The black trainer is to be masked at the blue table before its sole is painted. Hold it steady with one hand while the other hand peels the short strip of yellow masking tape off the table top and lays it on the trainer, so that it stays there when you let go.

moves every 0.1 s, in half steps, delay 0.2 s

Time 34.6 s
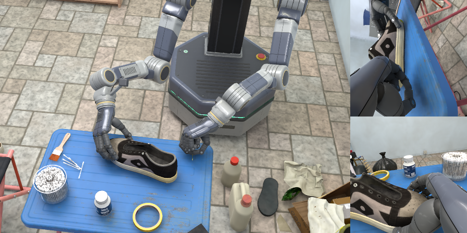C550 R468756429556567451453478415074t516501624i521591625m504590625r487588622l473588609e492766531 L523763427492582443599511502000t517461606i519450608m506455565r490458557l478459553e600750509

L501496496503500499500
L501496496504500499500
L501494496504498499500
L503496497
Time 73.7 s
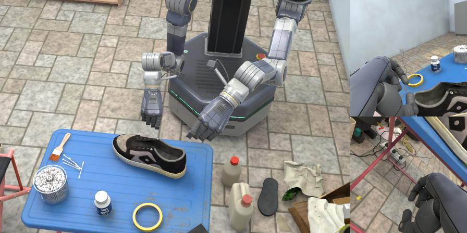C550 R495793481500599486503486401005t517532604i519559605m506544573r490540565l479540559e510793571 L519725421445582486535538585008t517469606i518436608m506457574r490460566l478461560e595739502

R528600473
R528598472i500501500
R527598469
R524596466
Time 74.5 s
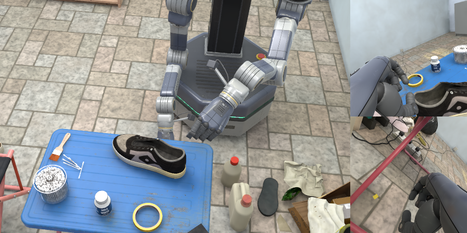C550 R507838468500599486503486401011t517528607i518565608m506544574r490540566l478539560e513793578 L519726421445582486535538586008t517469606i518436608m506457574r490460566l478461560e595739502

R512546477
R509536480
R504520489
hold
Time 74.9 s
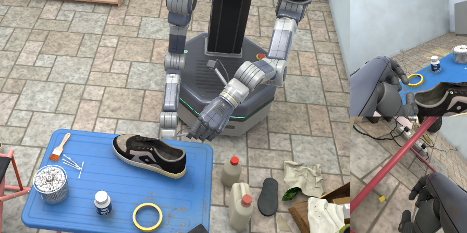C550 R510852462500599486503486401011t517528607i518566608m506544574r490540566l478539560e511793571 L519726421445582486535538586008t517469606i518436608m506457574r490460566l478461560e595739502

hold
R510518489504494501500
R520540477510486501500
R524548472512482502500
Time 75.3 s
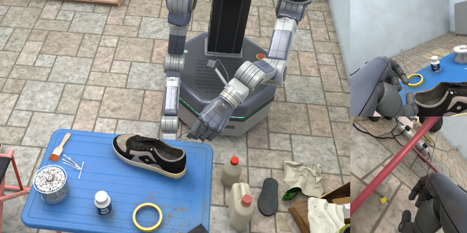C550 R511854460500599486503486401011t517528607i518566608m506544574r490540566l478539560e510793570 L519725421445582486535538585008t517469606i518436608m506457574r490460566l478461560e595739502

R524548472512482502500
R523548474510486501500
R520544477506490500500
R514538484
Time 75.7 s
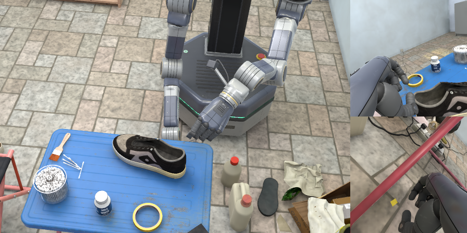C550 R516865455500600495515495401011t517528607i518566608m506544574r490540566l478539560e507790556 L519726421445582486535538586008t517469606i518436608m506457574r490460566l478461560e595739502

R510530489
R506516496
hold
R500498500
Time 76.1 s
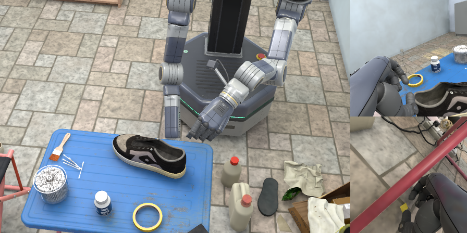C550 R519874451500600498519498402011t517528607i518566608m506544574r490540566l478539560e507785544 L519726421445582486535538585008t517469606i518436608m506457574r490460566l478461560e595739502

hold
hold
hold
R503500503
R506502506
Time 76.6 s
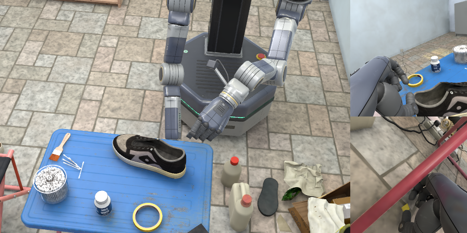C550 R519875451500600497519497402011t517528607i518566608m506544574r490540566l478539560e507784543 L519726421445582486535538585008t517469606i518436608m506457574r490460566l478461560e595739502

R508502509
R508502509498500499500
R505506504
R499506497
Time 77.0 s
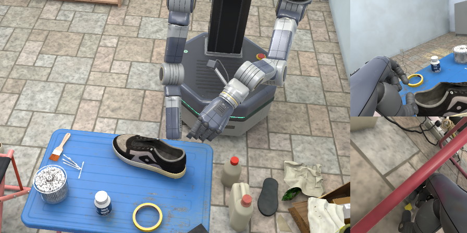C550 R521875452500600497519497402011t517528607i518566608m506544574r490540566l478539560e507785544 L519726421445582486535538585008t517469606i518436608m506457574r490460566l478461560e595739502

R496504494
R497502497
R499500497
R500502500
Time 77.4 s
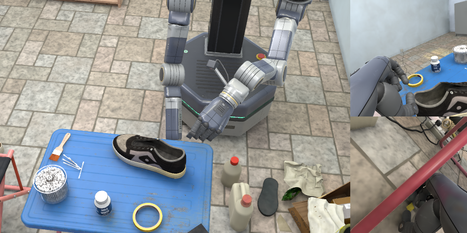C550 R520877451501600497519497402011t517528607i518566608m506544574r490540566l478539560e507784543 L519726421445582486535538586008t517469606i518436608m506457574r490460566l478461560e595739502

R500502500
R499500497
R499500497
R499500497
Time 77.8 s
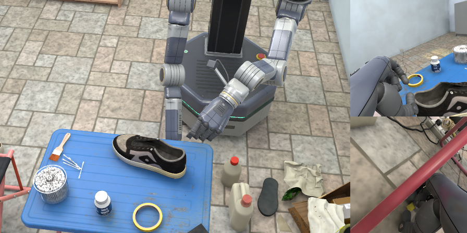C550 R520878451500600497519497402011t517528607i518566608m506544574r490540566l478539560e508783541 L519726421445582486535538585008t517469606i518436608m506457574r490460566l478461560e595739502

R498502499
hold
R500500500
R499500497
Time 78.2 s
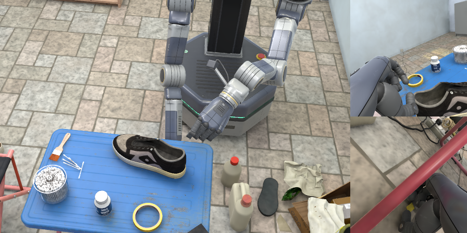C550 R520879451500600497519497402011t517528607i518566608m506544574r490540566l478539560e508782539 L519726421445582486535538585008t517469606i518436608m506457574r490460566l478461560e595739502

R499502497
hold
R498500499
R499500497
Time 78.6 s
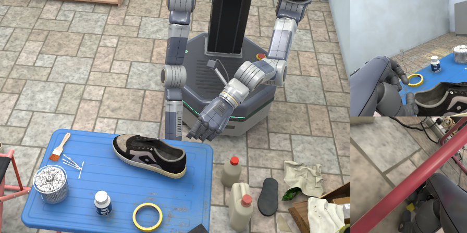C550 R520880450501600497519497402011t517528607i518566608m506544574r490540566l478539560e509781537 L519726421445582486535538585008t517469606i518436608m506457574r490460566l478461560e595739502

R499502497
hold
R501498504
hold
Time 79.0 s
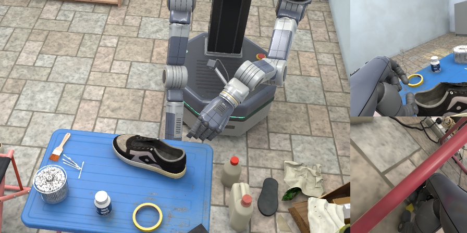C550 R519880449500600497519497402011t518528606i518565608m506544574r490540566l478539560e510779534 L519725422445582485535539585008t517469606i518436608m506457574r490460566l478461560e595739502

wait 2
R501498503
hold
R501498504
R499500508
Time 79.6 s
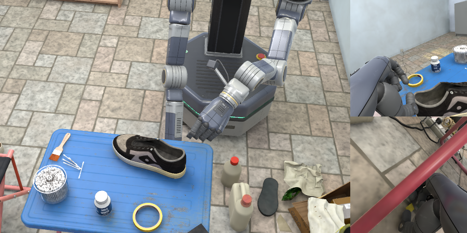C550 R519880449500600497519497402011t517529606i518566608m506544574r490540566l478539560e510780535 L519726421445582486535538586008t517469606i518436608m506457574r490460566l478461560e595739502

R499500510
R499500510i500500499
R497500508t500499500
R494498506t500498501i500499500
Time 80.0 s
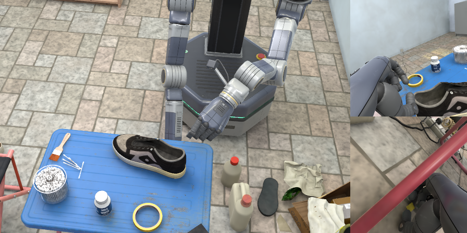C550 R519880450500600497519496402011t517529606i517566608m506544574r490540566l478539560e509781537 L519725421445582486535538585008t517469606i518436608m506457574r490460566l478461560e595739502

R492498504
R495498503
R492498504t499497501
R492498504
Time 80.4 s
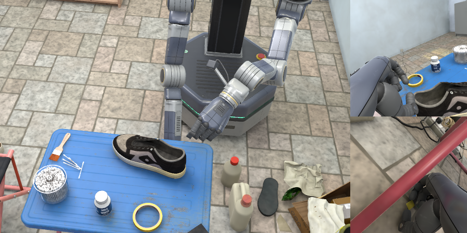C550 R518880451500600497519497402010t518529606i518565608m506544574r490540566l478539560e508782538 L519725421445582486535538585008t517469606i518436608m506457574r490460566l478461560e595739502

R494498504
R494498504
R494498504
R494498506t499499501
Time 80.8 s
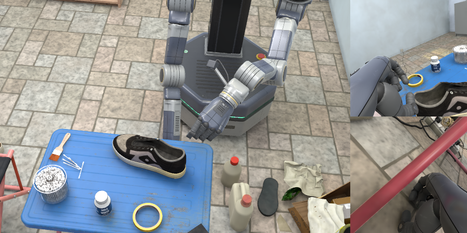C550 R517880451500600497519497402011t518528606i518565608m506543574r490540566l478539560e508782539 L519726421445582486535538585008t517469606i518436608m506457574r490460566l478461560e595739502

R496498507
R496498507
Rt499498501
hold
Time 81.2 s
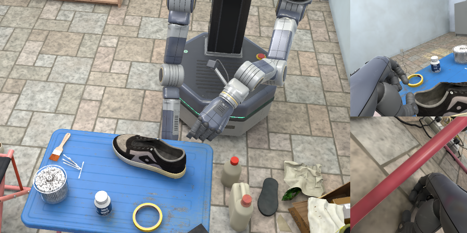C550 R516880452500600497519497402011t518528606i518565608m506543574r490540566l478539560e507783541 L519725421445582486535538585008t517469606i518436608m506457574r490460566l478461560e595739502

hold
hold
hold
hold
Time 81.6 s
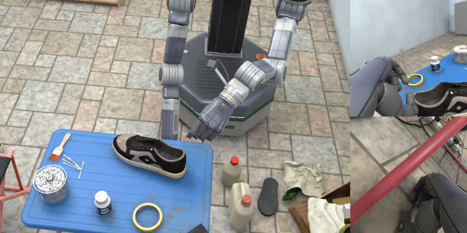C550 R516880453500600497519497402011t517528606i518565608m506543574r490540566l478539560e507783541 L519725421445582486535538585008t517469606i518436608m506457574r490460566l478461560e595739502

hold
hold
hold
hold
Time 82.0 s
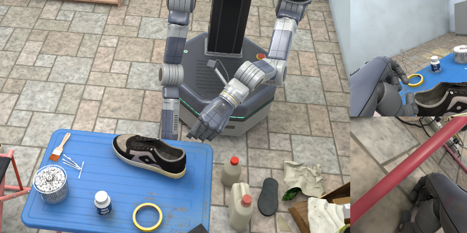C550 R516880453500600497519497402011t517528606i518565608m506543574r490540566l478539560e507783541 L519725421445582486535538585008t517469606i518436608m506457574r490460566l478461560e595739502

hold
hold
Rt499498502
hold
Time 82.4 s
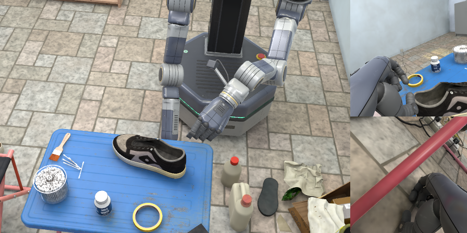C550 R516880453500600497519497402011t517528606i518565608m506543574r490540566l478539560e507783541 L519725421445582486535538585008t517469606i518436608m506457574r490460566l478461560e595739502

hold
hold
Rt499499501
hold
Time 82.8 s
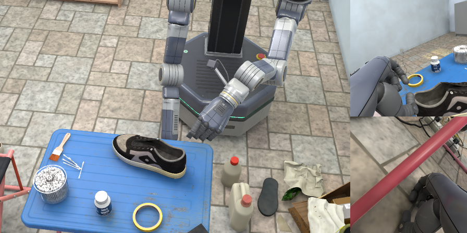C550 R516880453500600497519497402011t517528607i518565608m506543574r490540566l478539560e507783541 L519725421445582486535538585008t517469606i518436608m506457574r490460566l478461560e595739502

hold
hold
Rt499499501
hold
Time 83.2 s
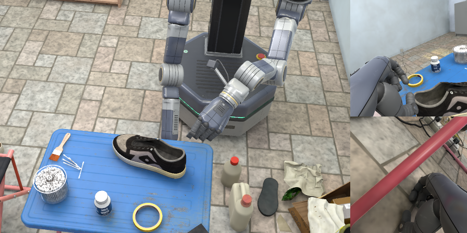C550 R516880453500600497519497402011t517528607i518565608m506543574r490540566l478539560e507783541 L519725421445582486535538585008t517469606i518436608m506457574r490460566l478461560e595739502

hold
Rt499498500
hold
hold
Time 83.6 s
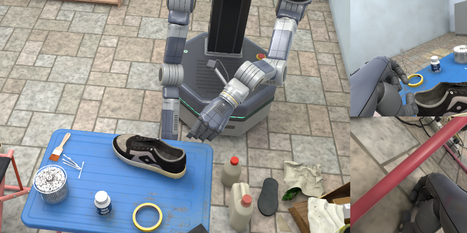C550 R516880453500600497519497402011t517529607i518565608m506543574r490540566l478539560e507783541 L519725421445582486535538585008t517469606i518436608m506457574r490460566l478461560e595739502

R488486504499494504500
R475472511497488508500t500499501
R466470514494484511500t501501500
R461476516494482511500
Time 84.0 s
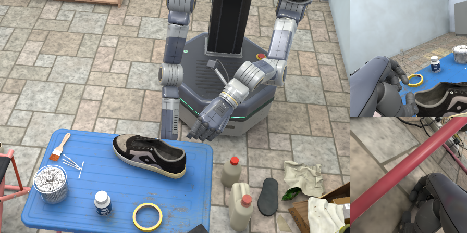C550 R514879453499600497521497402012t517527606i518565608m506543574r490540566l478539560e506784543 L519726421445582486535538586008t517469606i518436608m506457574r490460566l478461560e595739502

R456482519496482511500
R451486520496484511500
R451490520496484511500
R452492518496484511500
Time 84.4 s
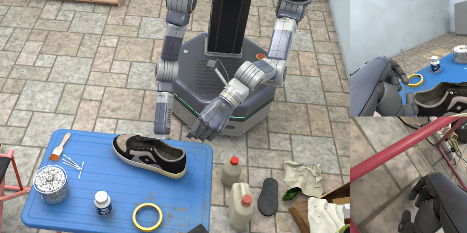C550 R505874457492599493534496406011t517528606i518565608m506543574r490540566l478539560e502787552 L519725421445582486535538585008t517469606i518436608m506457574r490460566l478461560e595739502

R454498516496484511500
R458502513496484511500
R463506509497488509500
R471508505498492506500
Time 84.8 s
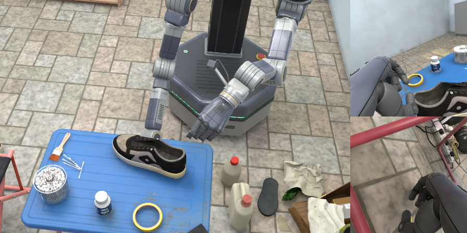C550 R495873460484598488545497411011t517528606i518565608m506543574r490540566l478539560e499788556 L519725421445582486535538585008t517469606i518436608m506457574r490460566l478461560e595739502

R485504501499494504500
hold
hold
hold
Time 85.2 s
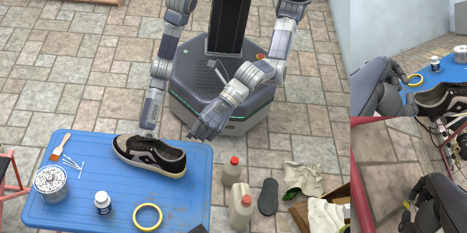C550 R488874462480597485552498415011t517528606i518565608m506543574r490540566l478539560e497788556 L519726421445582486535538586008t517469606i518436608m506457574r490460566l478461560e595739502

R498504493500498500500
R497510484
R496510482500498500500
R496508486
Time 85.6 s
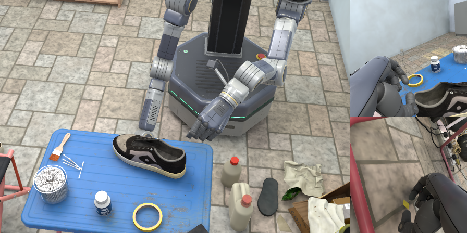C550 R488875460480597485553498415011t517528606i518565608m506543574r490540566l478539560e497787554 L519725421445582486535538585008t517469606i518436608m506457574r490460566l478461560e595739502

R496508488
R497508491
R500504494
R501504498
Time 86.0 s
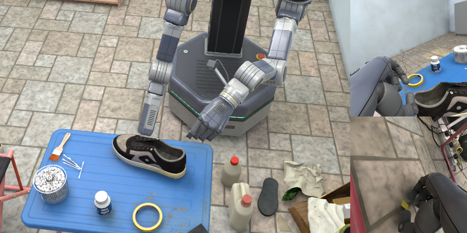C550 R487878457481597485554498416011t517528606i518565608m506543574r490540566l478539560e496784546 L519726421445582486535538585008t517469606i518436608m506457574r490460566l478461560e595739502

R500504500
hold
R500500500
hold
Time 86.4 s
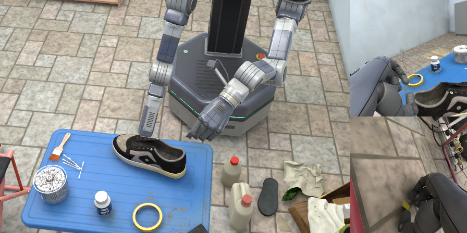C550 R487879457481597485554498416011t517528606i518565608m506543574r490540566l478539560e496782542 L519726421445582486535538585008t517469606i518436608m506457574r490460566l478461560e595739502

hold
Ri500501500
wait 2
R501498503t500505500i500496500
R501498504
R499500504i500495500
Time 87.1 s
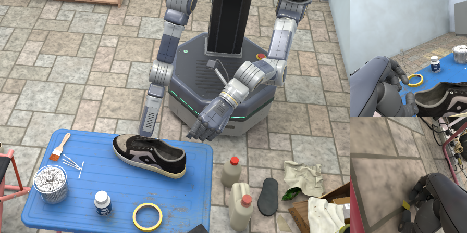C550 R487880456481597485554498416011t517528606i518565607m506543574r490540566l478539560e496781542 L519726421445582486535538585008t517469606i518436608m506457574r490460566l478461560e595739502

Rt500502500i500495500
hold
Rt500502500i500495500
Rt500498500
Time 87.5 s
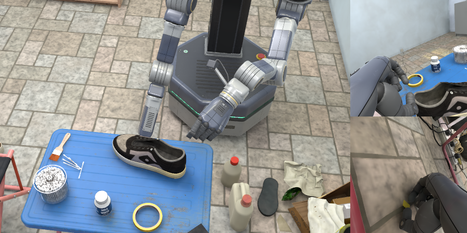C550 R487880457481597485554498416004t517533606i518561607m506543574r490540566l478539560e496781542 L519725421445582486535538585008t517469606i518436608m506457574r490460566l478461560e595739502

Rt500497500i500495500
Ri500495500
hold
Rt500501500i500499500
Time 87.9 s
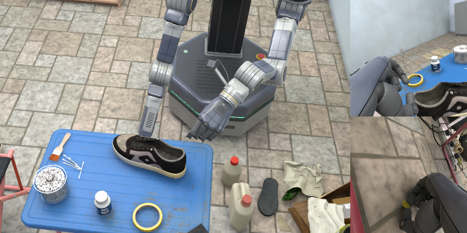C550 R487879456481597485554498416004t517531606i518557608m506543574r490540566l478539560e496781542 L519726421445582486535538585008t517469606i518436608m506457574r490460566l478461560e595739502

Rt500503499i500498499m500500499r500500499l501500499
Rm500500497r500500497l501500497
Rt501503499i501497499
Ri501496499m500500497r500500497l500500497
Rm500500497r500500497
Rt500502499m500500497l500500498
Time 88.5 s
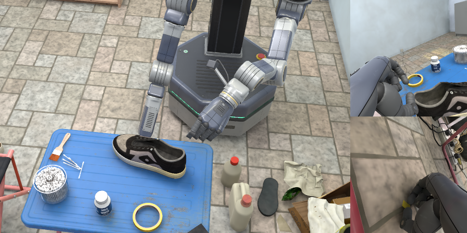C550 R487880456481597485554498416001t517534606i519556608m506543572r490540564l479539557e496781542 L519726421445582486535538585008t517469606i518436608m506457574r490460566l478461560e595739502

Rm500500497r500501498l500501498
hold
R501500504m500501498r500501499
R501498504
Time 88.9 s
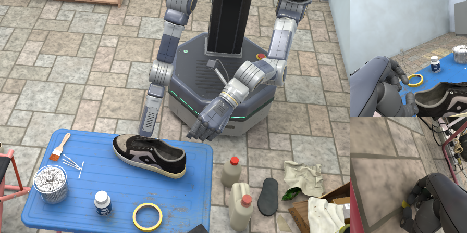C550 R487879456481597485554498416001t518534606i519556608m506544568r490540561l479540555e496781542 L519725421445582486535538585008t517469606i518436608m506457574r490460566l478461560e595739502

R501496504
R499494504
R499492502
R499488502t500503499i500496499r499501499l500500499
